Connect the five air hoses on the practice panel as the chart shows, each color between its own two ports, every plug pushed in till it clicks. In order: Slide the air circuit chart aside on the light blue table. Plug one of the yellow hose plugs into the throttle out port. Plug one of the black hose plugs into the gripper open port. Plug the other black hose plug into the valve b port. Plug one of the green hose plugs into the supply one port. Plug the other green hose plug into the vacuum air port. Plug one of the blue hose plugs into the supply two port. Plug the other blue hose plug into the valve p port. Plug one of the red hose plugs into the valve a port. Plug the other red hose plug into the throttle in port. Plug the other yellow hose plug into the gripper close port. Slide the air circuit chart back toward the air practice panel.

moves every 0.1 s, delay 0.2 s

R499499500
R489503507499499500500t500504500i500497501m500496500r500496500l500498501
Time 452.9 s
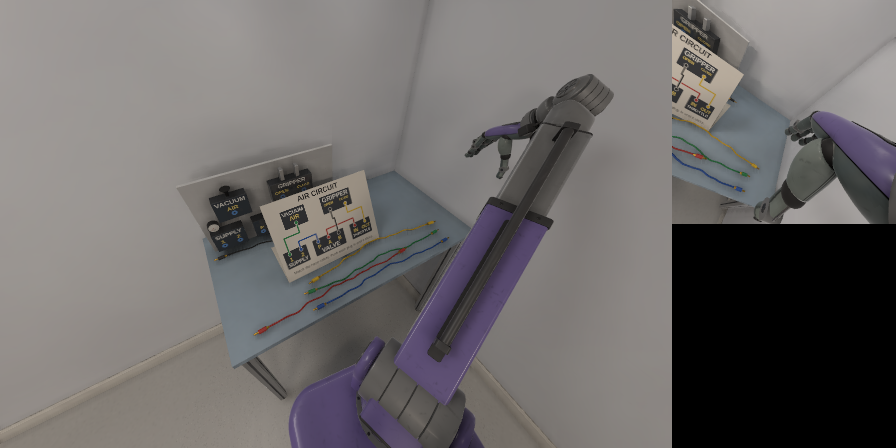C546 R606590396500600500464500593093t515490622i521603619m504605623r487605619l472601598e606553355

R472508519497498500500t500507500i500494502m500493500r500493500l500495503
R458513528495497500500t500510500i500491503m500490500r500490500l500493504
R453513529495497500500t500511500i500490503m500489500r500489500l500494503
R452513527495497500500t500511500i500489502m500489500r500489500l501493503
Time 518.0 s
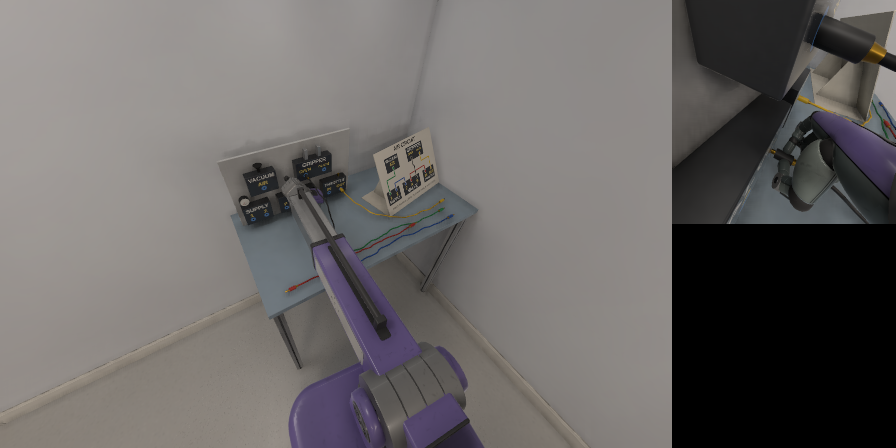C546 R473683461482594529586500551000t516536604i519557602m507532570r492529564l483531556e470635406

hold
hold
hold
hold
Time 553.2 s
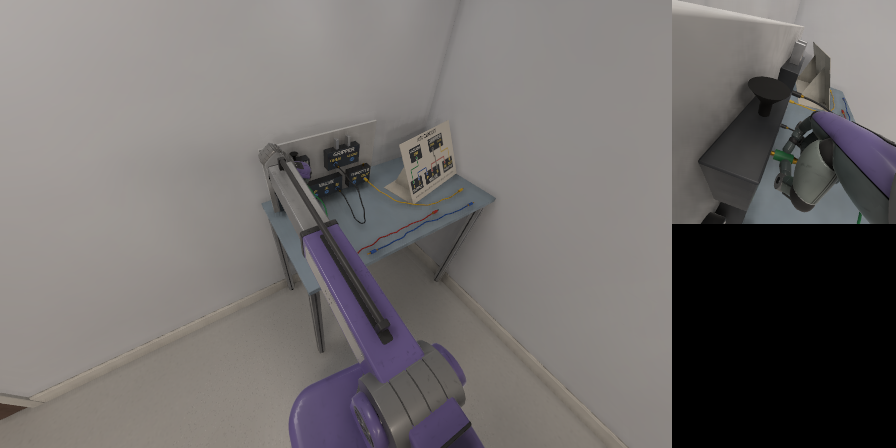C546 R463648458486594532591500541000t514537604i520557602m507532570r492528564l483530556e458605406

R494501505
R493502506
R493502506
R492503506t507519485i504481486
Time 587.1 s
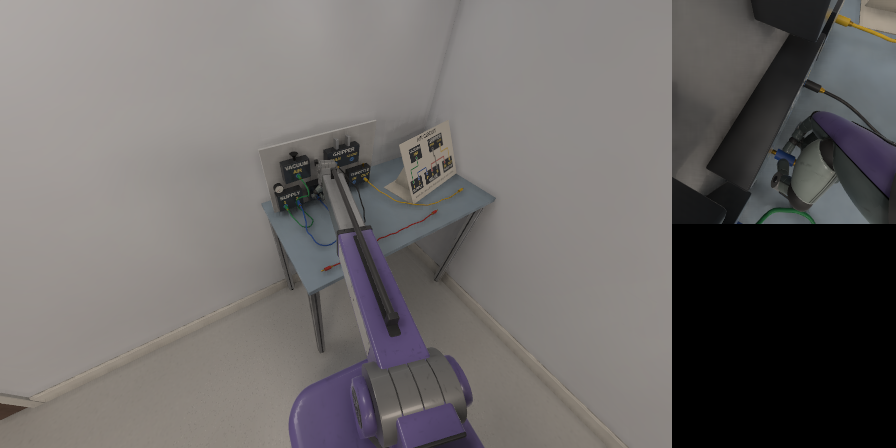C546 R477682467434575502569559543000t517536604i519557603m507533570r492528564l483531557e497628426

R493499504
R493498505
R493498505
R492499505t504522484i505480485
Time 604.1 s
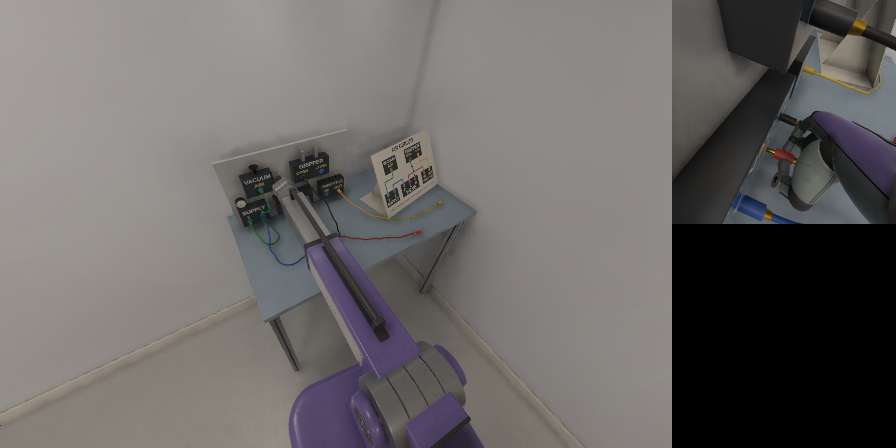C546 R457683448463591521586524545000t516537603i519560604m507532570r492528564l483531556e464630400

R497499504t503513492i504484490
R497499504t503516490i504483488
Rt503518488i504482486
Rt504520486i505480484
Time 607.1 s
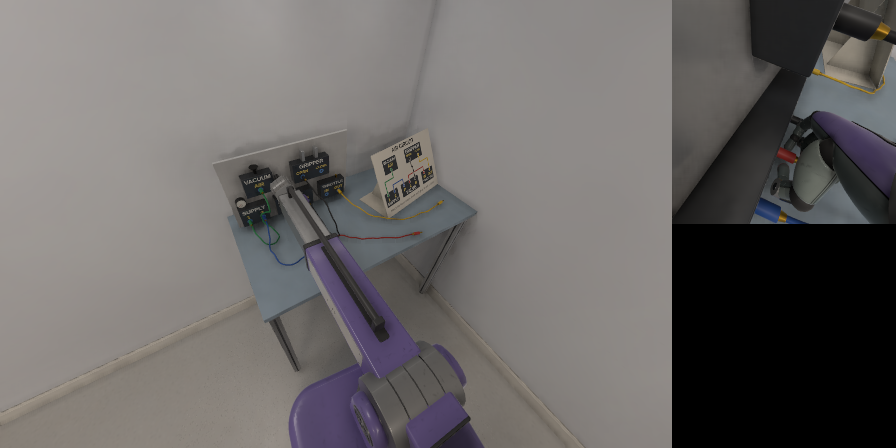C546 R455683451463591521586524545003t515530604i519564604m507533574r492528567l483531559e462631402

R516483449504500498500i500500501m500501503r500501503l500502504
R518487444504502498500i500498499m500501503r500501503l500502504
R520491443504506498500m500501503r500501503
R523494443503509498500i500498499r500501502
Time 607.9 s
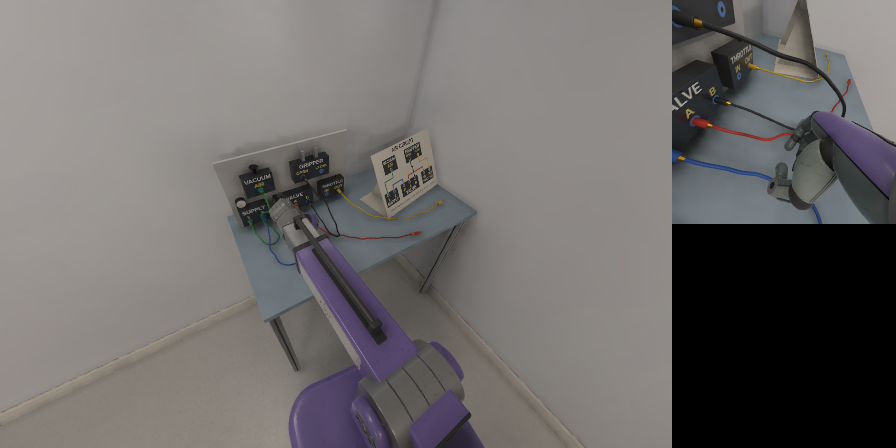C546 R469675412471590532592517535005t517530604i518566605m506536586r492531578l482532569e472625364

R526497460501516498500
R528498476500518498500
R532498490499520498500
R539499498499521498500
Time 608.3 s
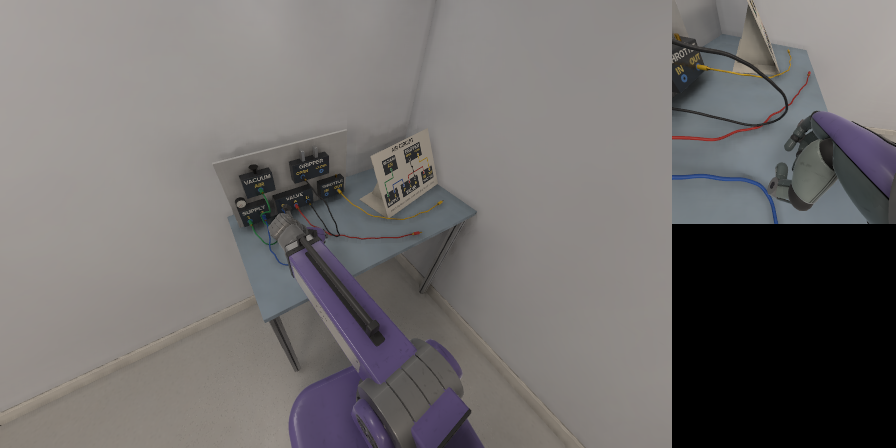C546 R480673394481590539598513515005t517530604i518566605m506536587r492531578l482532570e476625347

R545500501499521498500
R551501501500521498500
R554501501500522498500
R555501500499522498500
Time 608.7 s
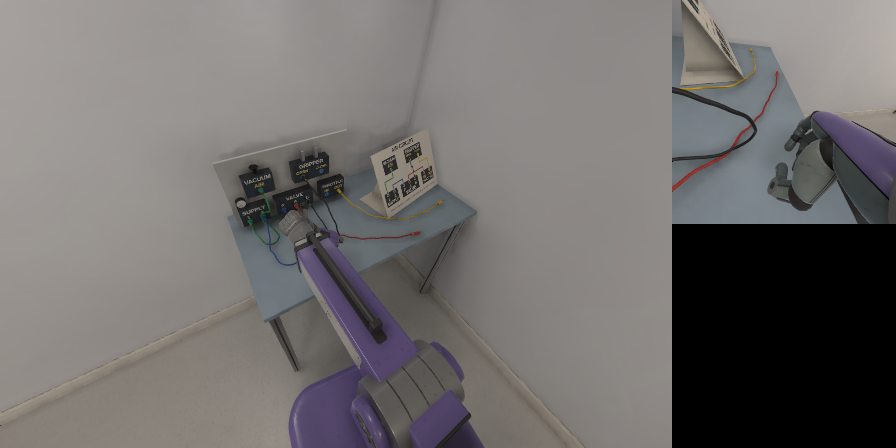C546 R498673392496591542598511484005t517530604i518566605m506536587r492531578l482532571e485625350

R553501501499521498500
R552502503499521498500
R551503507500522498500
R551504512500522499500
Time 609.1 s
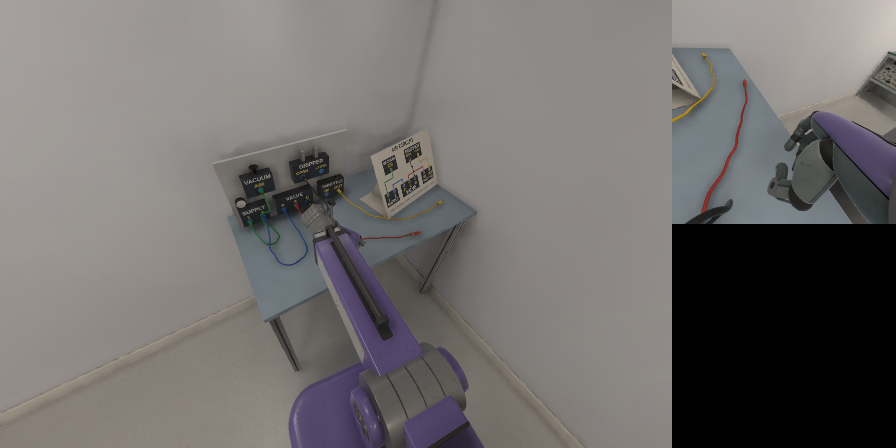C546 R517674392508591541591510460005t517530604i518566605m506536587r492531578l482532571e494626356

R552505516499521499500
R552507521499521499500
R552509525500520499500
R553510528500520499500
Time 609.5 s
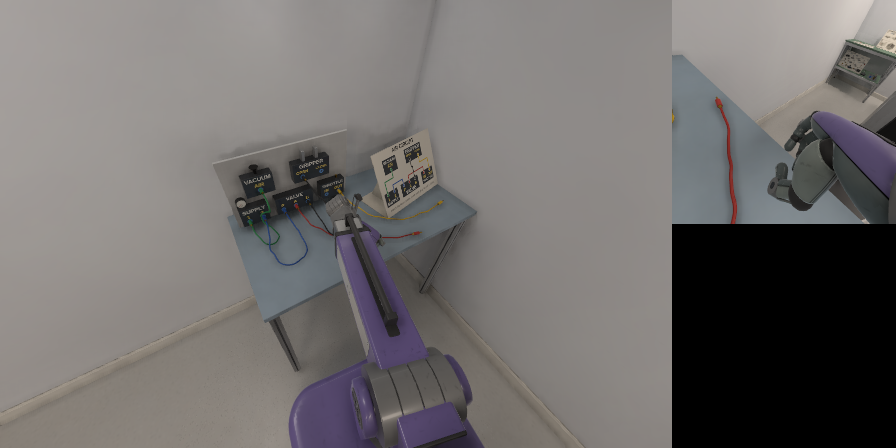C546 R538676397520591536575509435005t517530604i518566605m506536587r492531578l482532571e508627368

R553510529500520499500
R553510529500520499500
R552510529500519499500
R550510528500519500500
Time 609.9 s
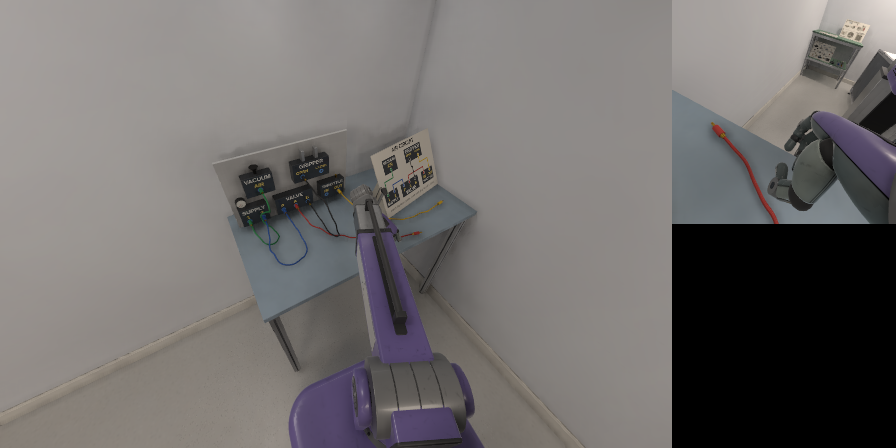C546 R559680407530591528554508416005t517530604i518566605m506536587r492531578l482532571e525631387

R545509525501517500500
R531505516501511500500
R515502507500505499500
hold
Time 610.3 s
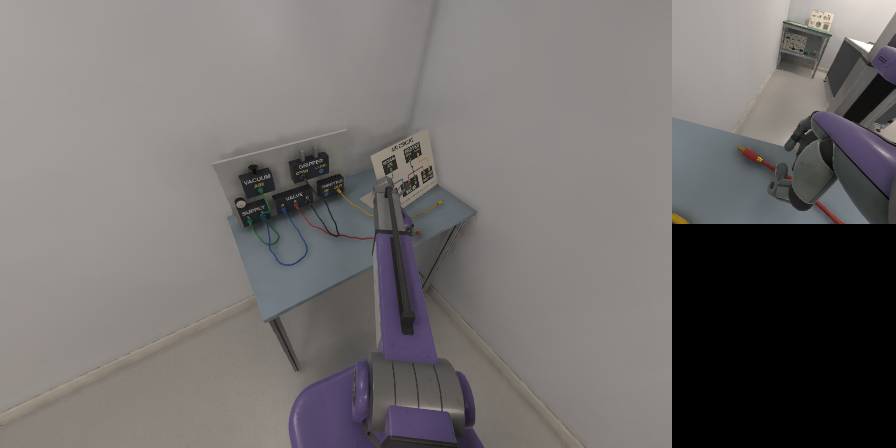C546 R579684418536591520532508405005t517530604i518566605m506536587r492531578l482532571e544635406

R501500500
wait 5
R500499500
R499499500
hold
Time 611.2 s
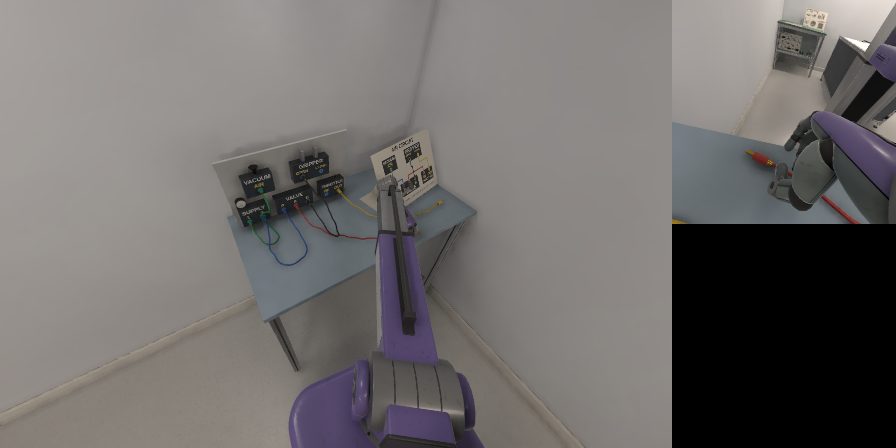C546 R581684419537591519530507405005t517530604i518566605m506536587r492531578l482532571e548636410

hold
hold
R510510502500503500500
R519520504500505500500
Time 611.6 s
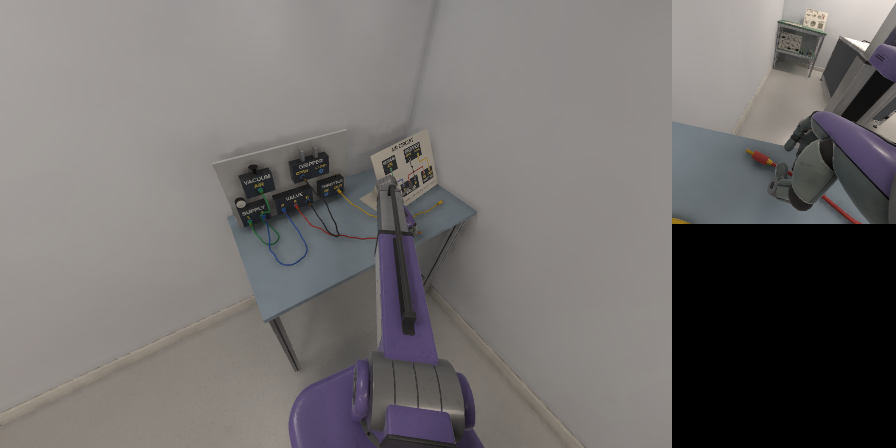C546 R581684419537591519530507405005t517530604i518566605m506536587r492531578l482532571e548636410

R521524504500505501500
R514521502501503501500
R508516500
R504511500
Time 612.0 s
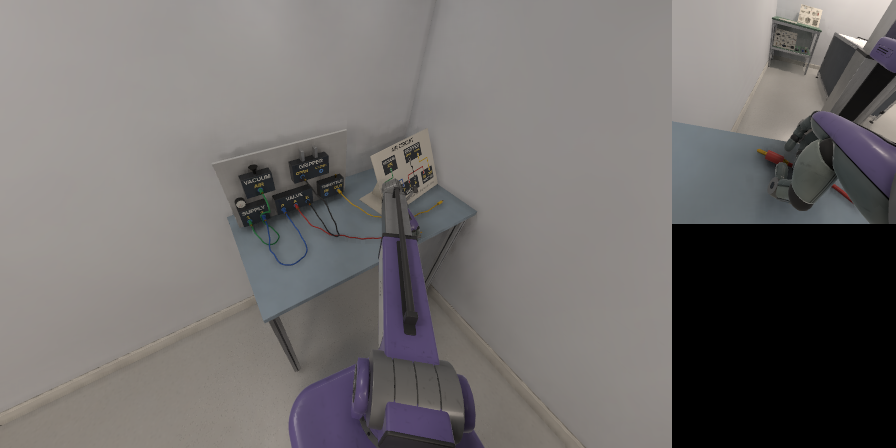C546 R587692420538591517524508403005t517530604i518566605m506536587r492531579l482532571e553641413

R502506500
R501504500500500500500
Rt500503500i500498502
R500503501t500505500i500497501
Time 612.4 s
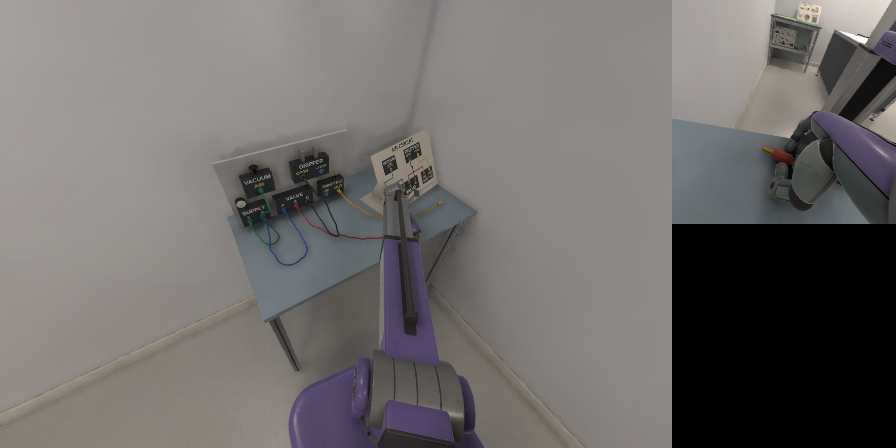C546 R589695421538591517524508403005t517530604i518564603m506536587r492531578l482532571e556645414

R500503501
Rt500504500i500497501
Rt500500499i500499501
Rt501505497i501494498m500499497r500499496l501500498
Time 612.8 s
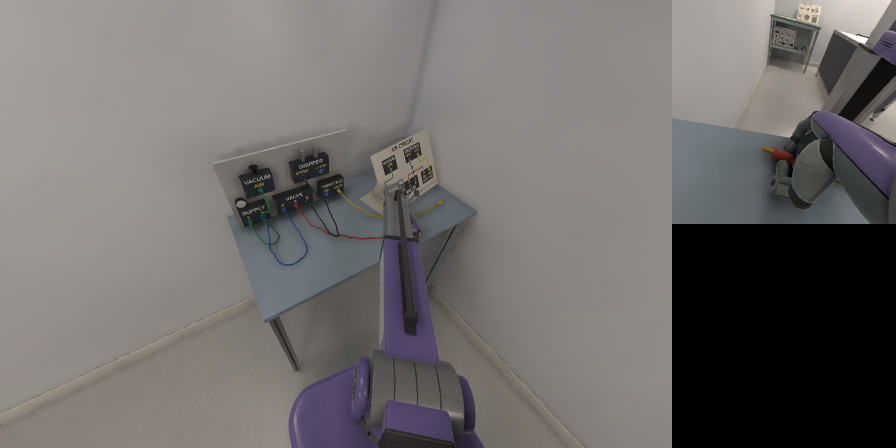C546 R589695421538591517523508403000t517534604i519560603m506536587r492531579l482532571e556645414

Rt501511494i502490495m500498496l502499496
Rt501515492i502488493m500498496r500499496
Ri502488494m500498496r500499496l502499496
Rt501514493i501488493m500498496r500499496l501499496
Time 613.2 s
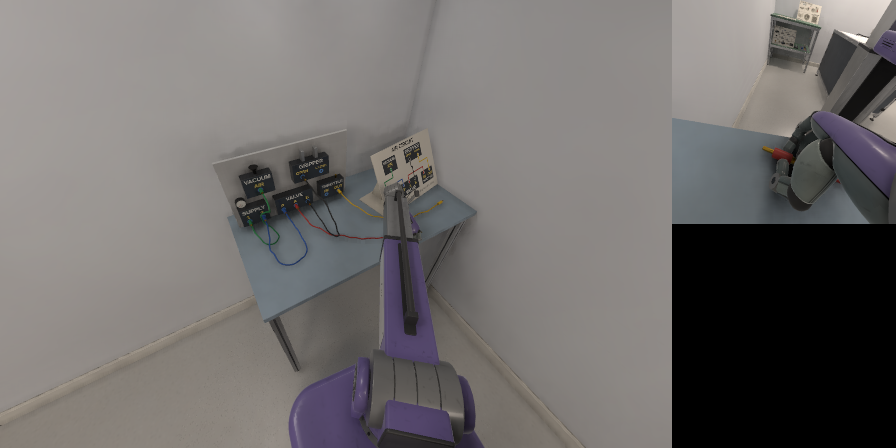C546 R589696421538591517524508403000t518535603i519558602m507535584r492531576l483531568e556645414

Rm500499496r500499496l501499496
Rm500499496r500499496l501499496
Rm500499496r500499496l501500496
R500501499m500499496r500499496
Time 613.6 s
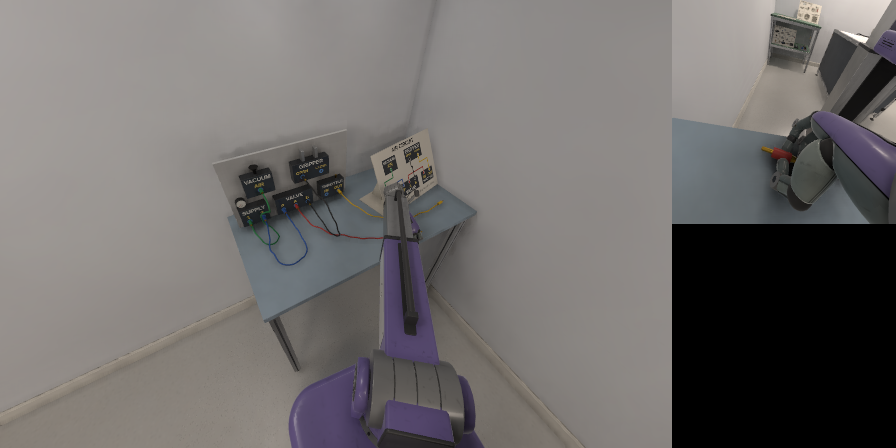C546 R589696421538591517524508403000t518536604i522558603m507533579r492529572l483530563e556645414

R500496499m500499496r500499496
R498489499500499500500t501513492m500499496r500499496l500501498
R489479497500496500500t501512492i499489494m500500496r500500496
R478473496499492499500t501507495i499493497l500501498
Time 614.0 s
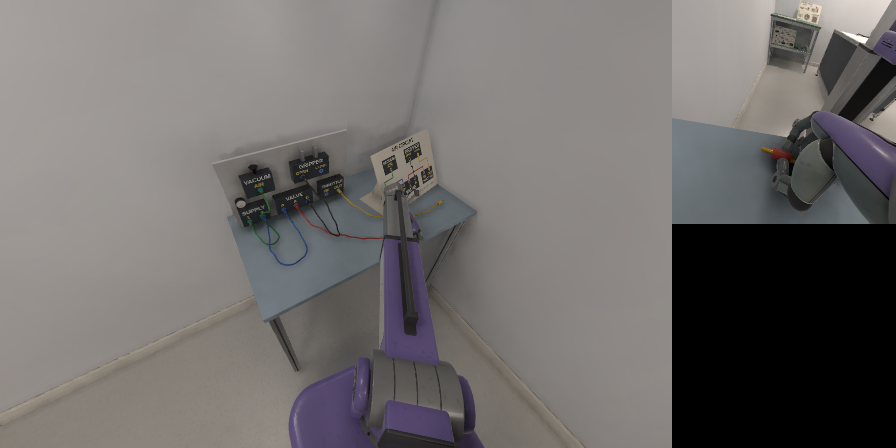C546 R589695420538591517524508403000t517536604i522558603m507532574r492528568l484530559e556645414

R469474498498487499500t501505496i497495498m500501498r500500497
R465481502496483499500t502506496m500501498r500500497
R465488505495481498500
R467493508495481497500t502507495i501492495
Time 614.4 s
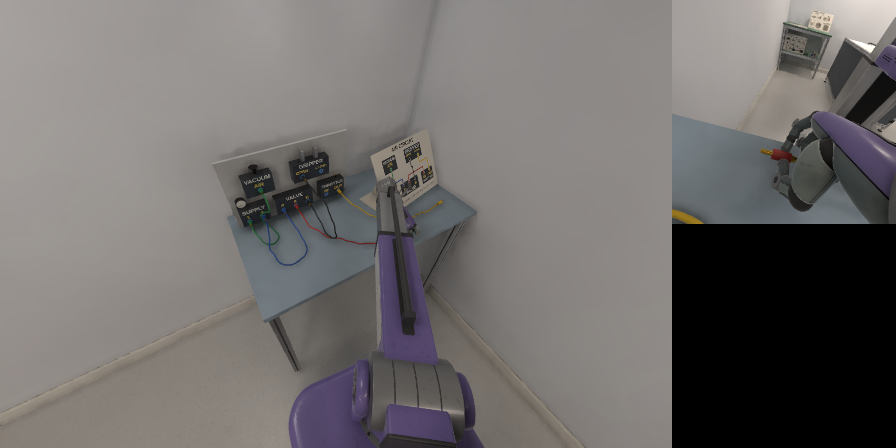C546 R579685420536591520536506407000t517536604i521559604m507532571r492528565l483531557e547637410

R468495508495482496500t502508494i502490494r499501498
R467495509495482496500t501510493i502489493
R468495509495481496500t501511493i502488493
R468496509496481496500t501512492i502487492
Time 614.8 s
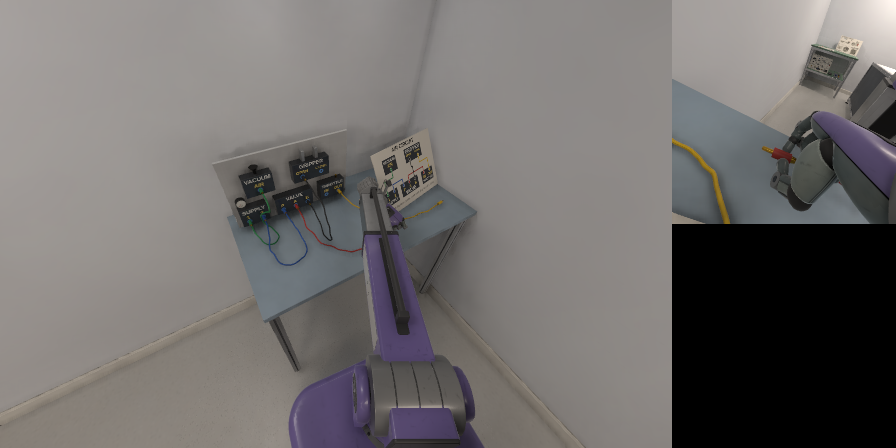C546 R566683423534591522559497419000t518536604i520559604m507533570r492529564l483531556e532636407

R469496508496481496500t501511493i502488493r500500499
R469496509496482495500t501510494i502489494
R470496510496482495500t501511493i502488493
R471496512497481495500t501510493i498491494
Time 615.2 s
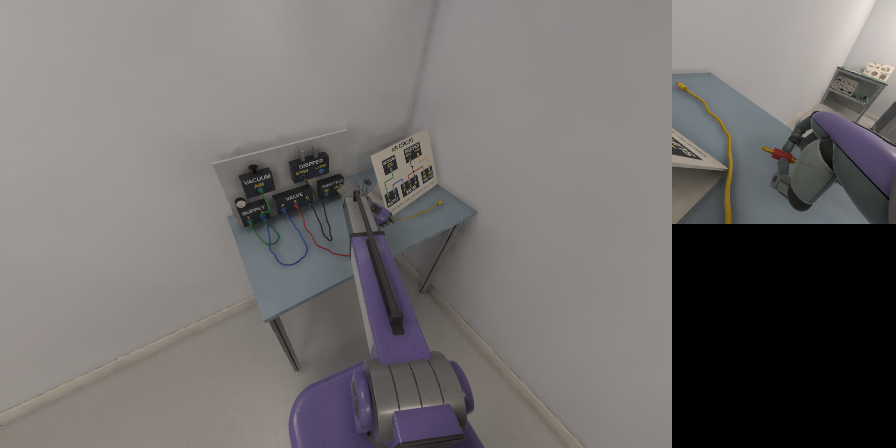C546 R553681427533591525578489438000t517536604i522558604m507533570r492529564l483531556e517637405

R473497513498481495500t501506496i501494497
R474497514498481494500t501505496
R475498516498481494500
R477498517498481494500t501507495i502492495
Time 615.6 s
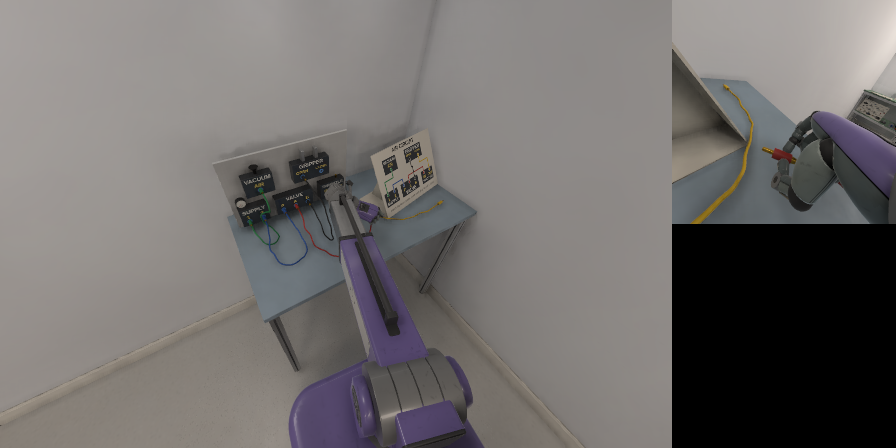C546 R541680433533590530590480461000t517536604i519559604m507533570r492529564l483531556e505638401

R479498519499481494500t501508495i502490494
R480498519500482494500t501510494i503489493
R480499520500482494500t501511493i502488493
R481499521501481494500t501513492i501487492
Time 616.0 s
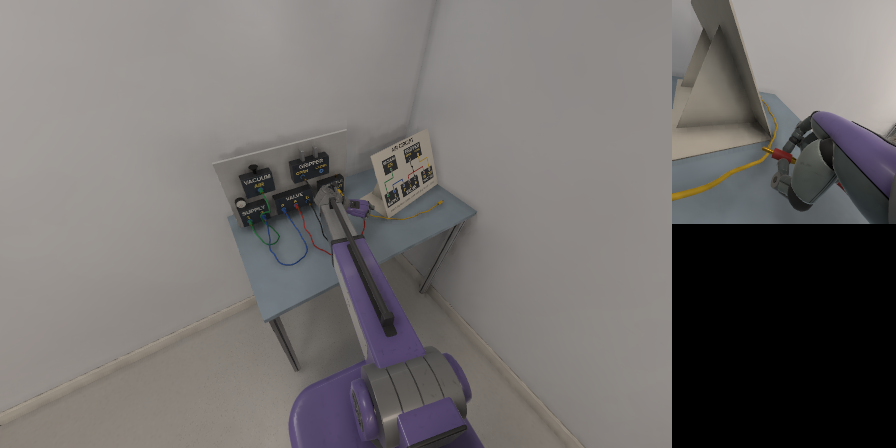C546 R532679440532588536595471486000t517536604i519559604m507533570r492529564l483531556e497641399

R481499521501481494500t502514491i496490494
R480500521501481494500i499489493
R476501521502481495500i501488492
R470502521502480497500
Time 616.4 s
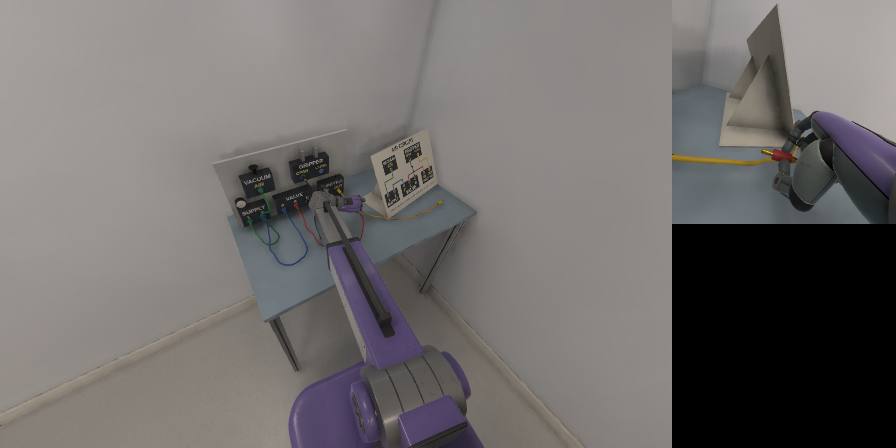C546 R524679450530585544592462510000t515536605i521558603m507533570r492529564l483531556e492644398

R462504520501480499500
R457506518501481500500
R459506516501485501500
R465505515500489502500
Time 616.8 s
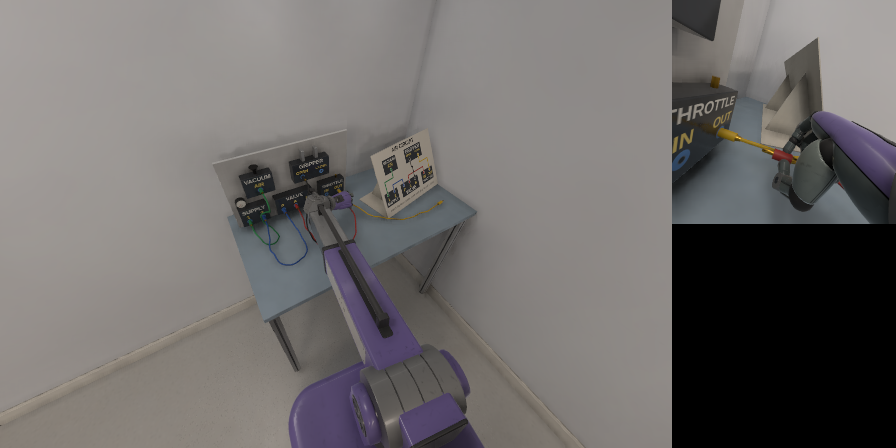C546 R510681458521583551584458533000t516536605i519558603m507533570r492529564l483531556e487647397

R479503510500494502500
R490501504
R497500500t503512492i502489494
Rt502507494i501493496
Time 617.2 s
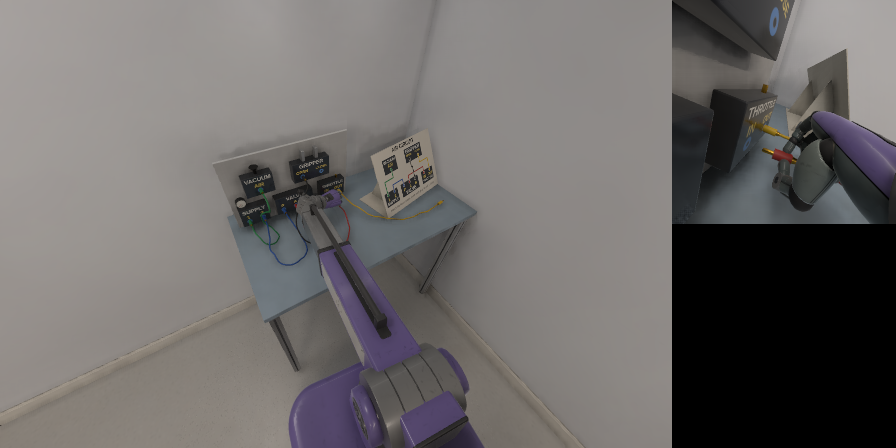C546 R497683464513583554580459544000t516536605i519558603m507533570r492529564l483531556e480649399

Rt502505495i500495497
Ri499495497
Rt501505496i501494497
hold
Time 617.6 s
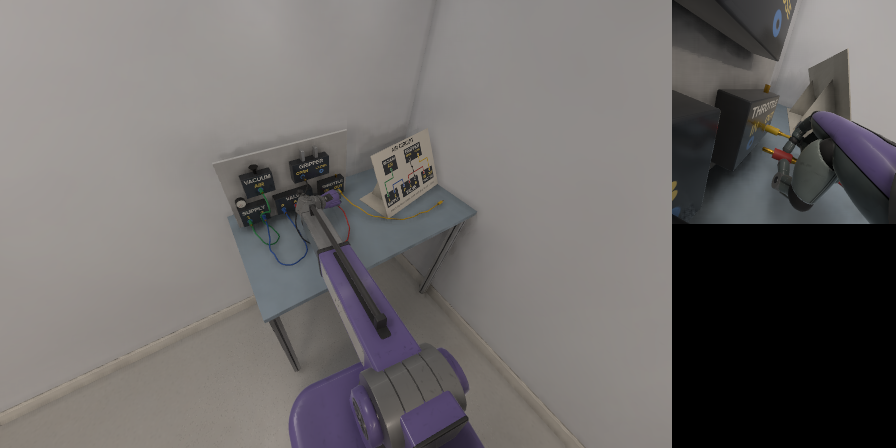C546 R497683464513583554580459544000t517536604i519559603m507533570r492529564l483531556e480649399

hold
hold
hold
hold
R502499500
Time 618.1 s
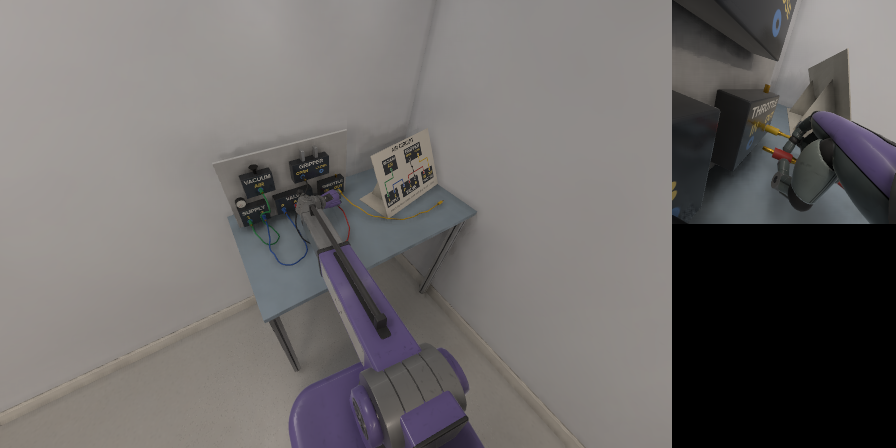C546 R497683464513583554580459544000t517536604i519559604m507533570r492529564l483531556e480649399

hold
hold
hold
R497498504497503498500
R493498509494505497500
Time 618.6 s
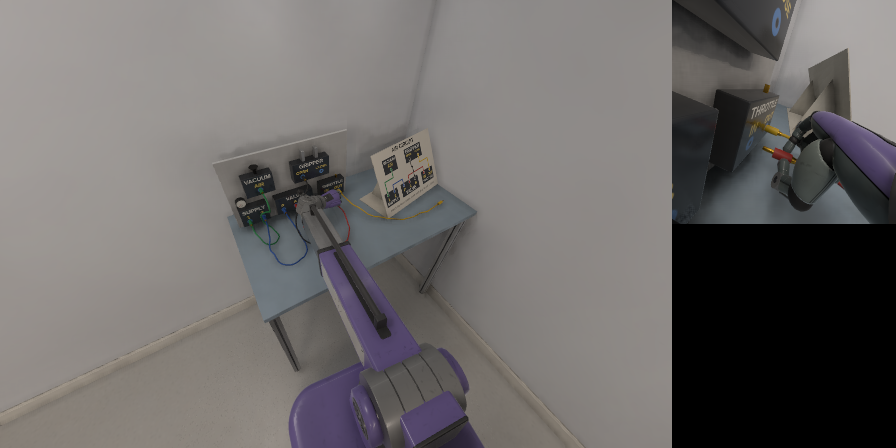C546 R497683464513583554580459544000t517536604i519559604m507533570r492529564l483531556e480649399

R493498511494504497500t500505496i502492495
R496499508497502499500t499505497i501492496
R498498505
R499498503
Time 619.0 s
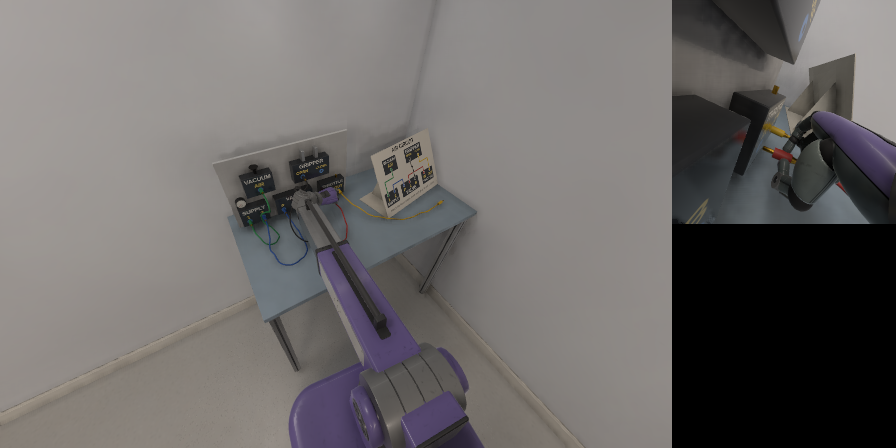C546 R495683467518586547581459543000t516536604i520559603m507533570r492529564l483531556e475647406

R500499502
hold
hold
hold
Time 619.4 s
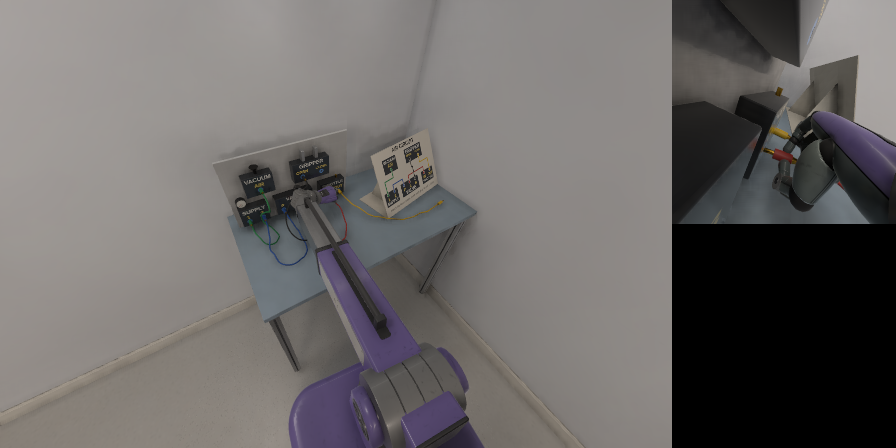C546 R494683469518586548581460543000t515536604i519559604m507533570r492529564l483531556e475647407

R499499501t501508495i502490494
R498499503t501509494i502489493
R497499504
R497499504t502511493i503487492
R497499504t502513491i503485490
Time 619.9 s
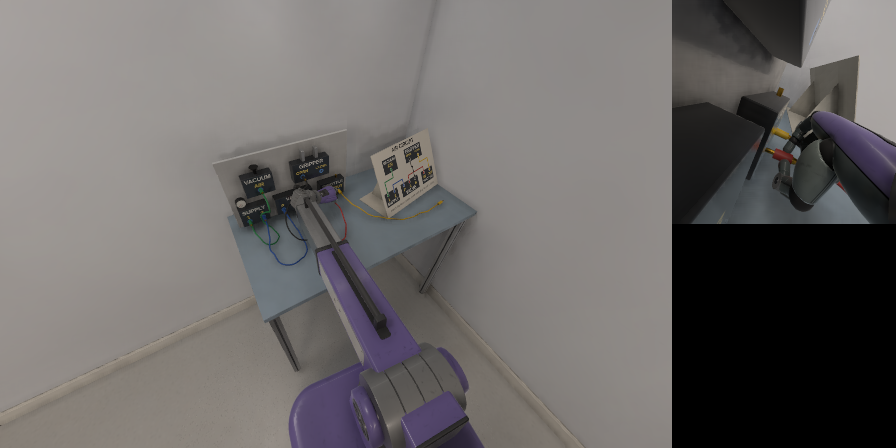C546 R494683469518586548581460543000t515536604i519559603m507533570r492529564l483531556e474647407

R497500504t503515490i503484488
Rt504517489i504482487
Rt505519487i504481486
Rt504520485
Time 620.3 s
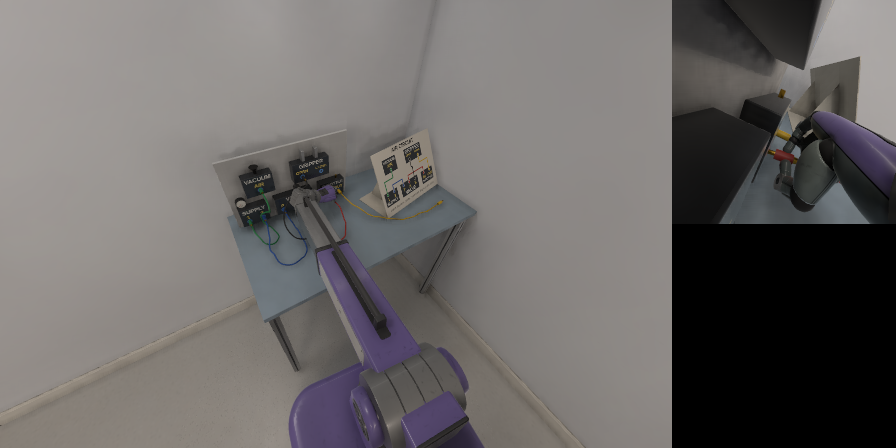C546 R493682470518586548581460543000t514537604i520558603m507533570r492529564l483531556e473647409

hold
hold
R499501500
R499502500
hold
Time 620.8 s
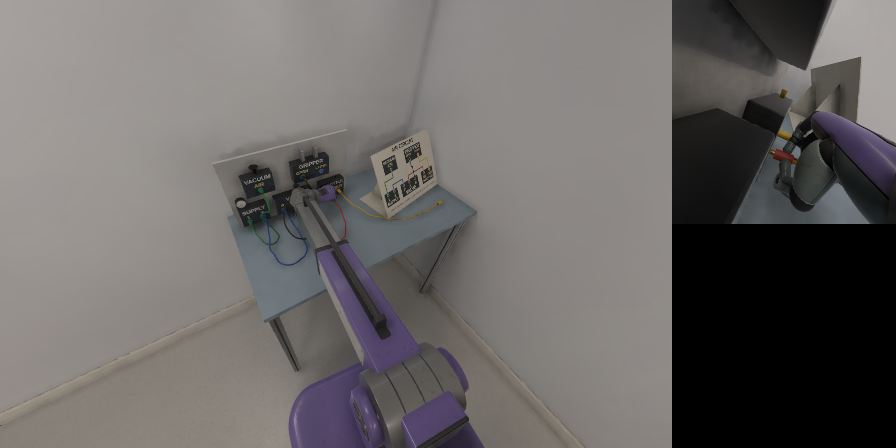C546 R493682471518586548581460543000t514537604i519558602m507533570r492529564l483531556e473647409

R498501501
hold
hold
R497501503
R495502504
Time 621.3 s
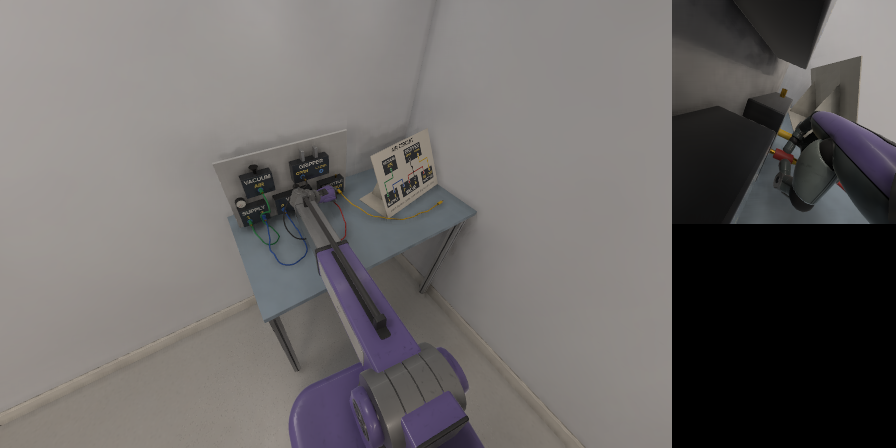C546 R493683470518586548581460542000t515537604i519558602m507533570r492529564l483531556e473648409

R494502505
R494502505
R494502506
R493503507
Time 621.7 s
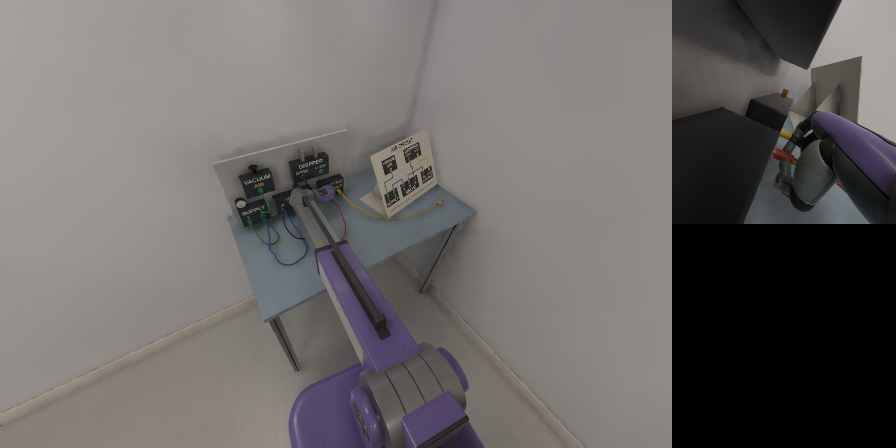C546 R492683471518586548581460542000t514537604i519558602m507533570r492529564l483531556e472648410

R493503507t506520485
R493503507
R495503505
hold
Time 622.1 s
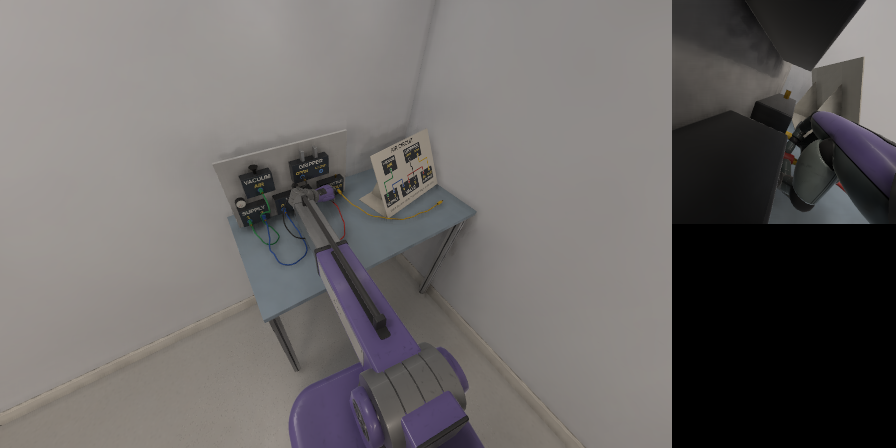C546 R491683472518586548581460542000t514537604i519558602m507533570r492529564l483531556e471648411

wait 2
R497503501t503511493i502490494
R498503499t501500500i500500501r500500499
R498503499t500499500i500501500r500499500
R498503499r499500500
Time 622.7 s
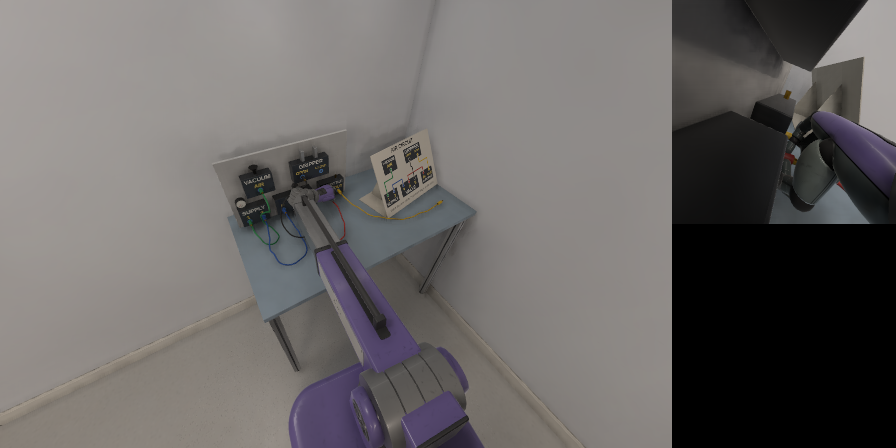C546 R491683472518586548581460542000t515537604i519558602m507533570r492529564l483531556e471648411

Rt499499500i500499500r500501500
R499502500t500498500i500499500r500501500
Rt500495501i500502501m500500501l500500501
R500501499t501494500i499504502m500502505r500500506l500500502
R503497494t502496500i499505502m500501510r499501507l500500508
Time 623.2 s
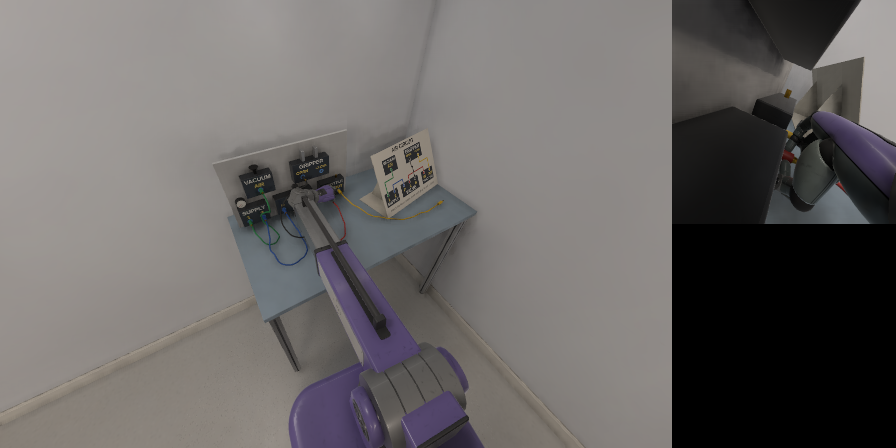C546 R492683471518586548581460543000t514536604i519562603m507533570r492529565l483531556e472648410

R507492488i499504502m500500510r499501505l500501511
R509488485t502499500i499502501m500502509r499502508l499501508
R508489487i500499500l499501505
R505494493m500503505r500501503
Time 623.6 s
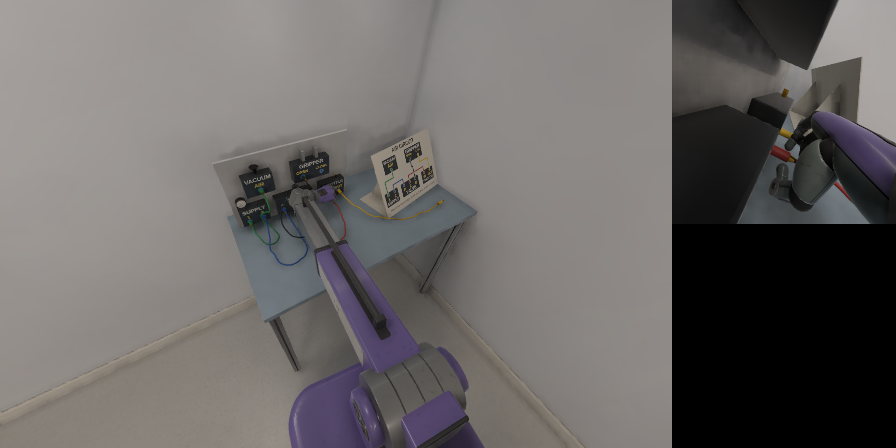C546 R493682469518586548581460543005t516530604i518567605m507533578r492530571l483531563e473647407

R502498497r500501502l500501504
Ri500499500
Rm499500502r500500501
hold
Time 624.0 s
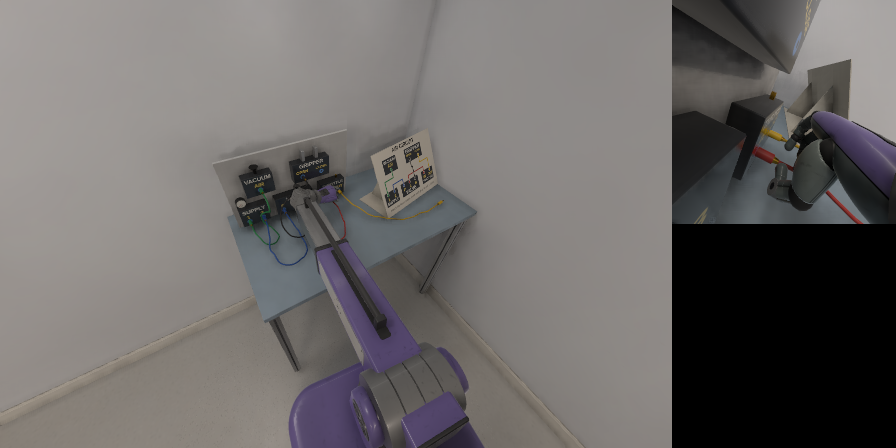C546 R494680466518586548581460543007t517530604i518566605m507536585r491531577l482532569e475645404

hold
R513493487502500501500m500500501
R527487476503500502500
R539486470502503503500
R543490474501506504500
R546493476500510506500
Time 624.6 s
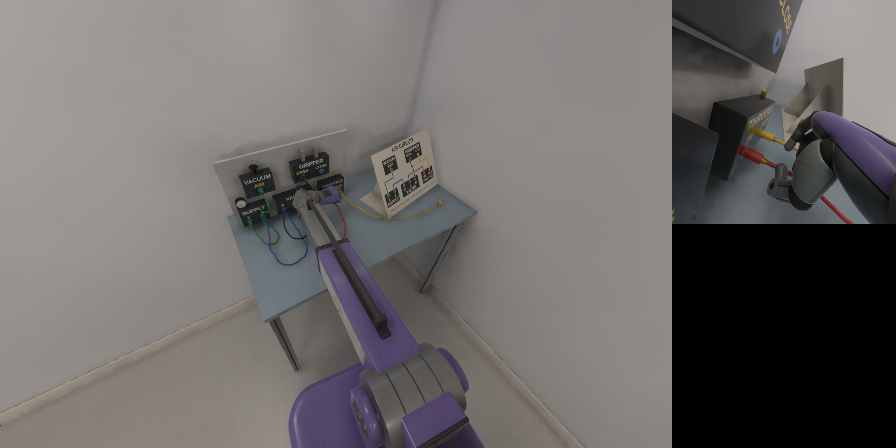C546 R499678461517585549581460542006t517530604i518566605m506536587r491531578l482533570e480643399

R548494476500514507500
R541496475499516508500
R532498473499517508500
R524500472499518508500
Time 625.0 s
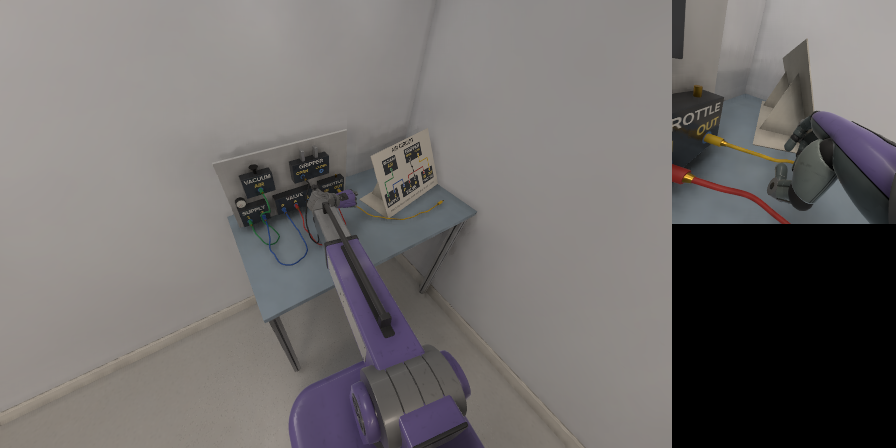C546 R517675451517586548589466531006t517530604i518566605m506536587r491531578l482533570e493639392

R519501473499518508500
R517501473499518507500
R516500473499519507500
R515500473499519507500
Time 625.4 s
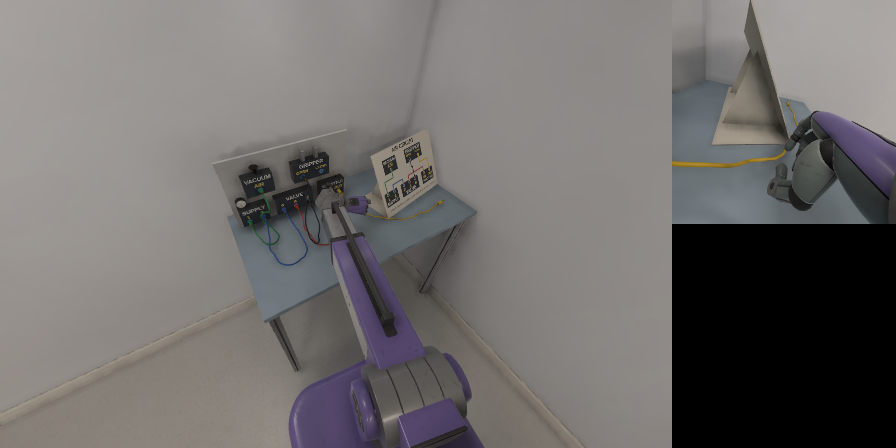C546 R528675439517589543597478506006t517530604i518566605m506536587r491531578l482533570e500635388

R515501473500518508500
R514501473500518508500
R515501472501518507500
R515501473501518507500
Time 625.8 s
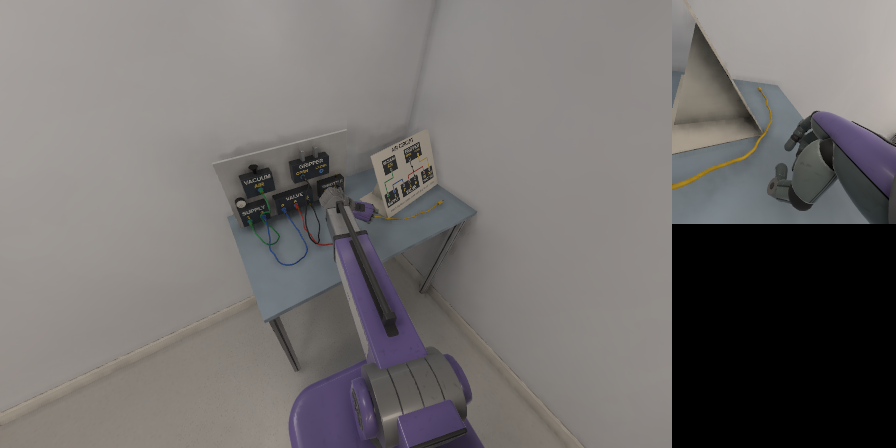C546 R534675429518590539598487485006t517530604i518566605m506536587r491531578l482533570e503633386

R515500473502518507500
R515500474502518507500
R514500475502517506500
R509500484501511504500
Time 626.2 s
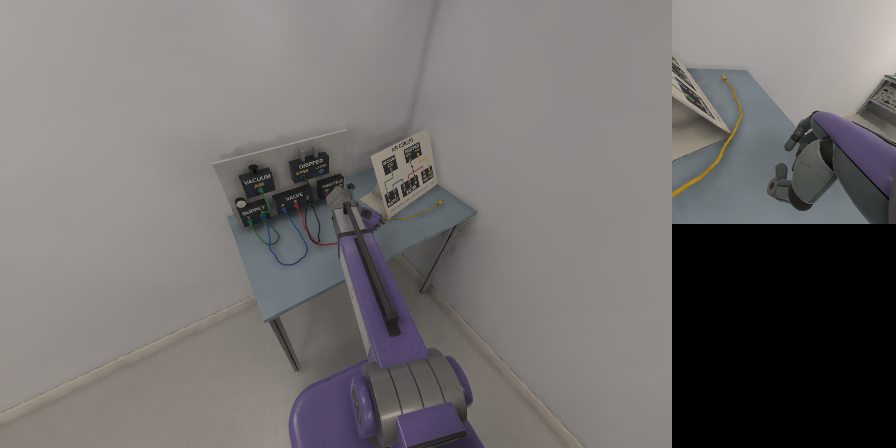C546 R540676418518591537592497461006t517530604i518566605m506536587r491531578l482533570e508630383

hold
R501500499500501500500
hold
hold
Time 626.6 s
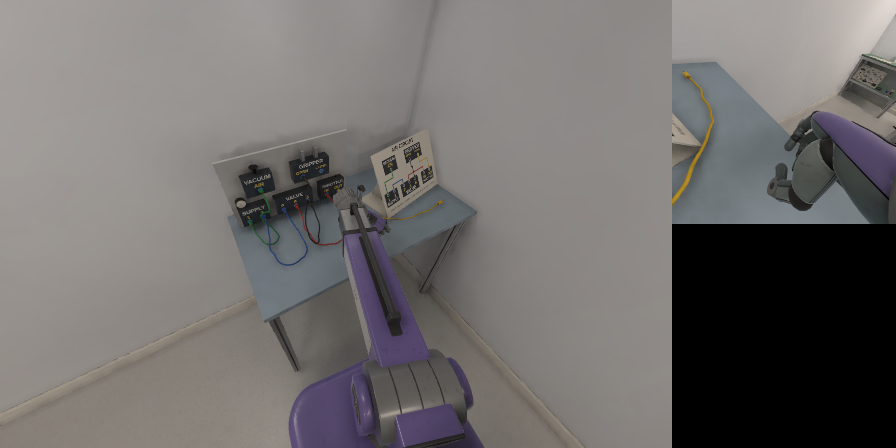C546 R543676412519591536584504447006t517530604i518566605m506536587r491531578l482533570e513629381

B500498500
B501491500
B502482500
B502472500
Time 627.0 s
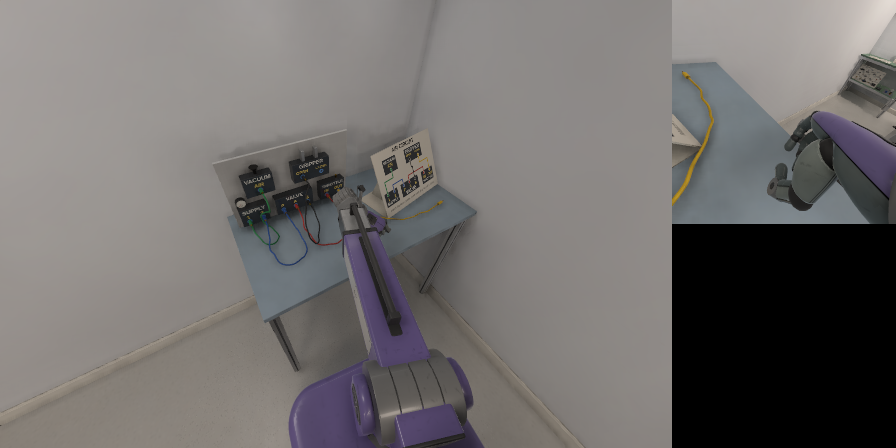C546 R543676412519591536584503446006t517530604i518566605m506536587r491531578l482533570e513629381

B503463500
B504455500
B504447500
B505441500
